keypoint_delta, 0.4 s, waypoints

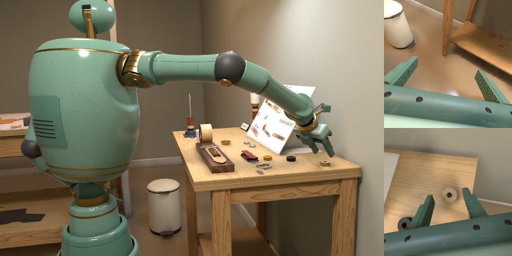R 444 289 1064, 53 80 30, 50 -1 -87, 54. L -415 601 1506, 65 54 54, 58 12 -81, 110. Base. Camera 1201, -1 17 98, 100 4 0

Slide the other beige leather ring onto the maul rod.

R513534507 L500500500 B500500500
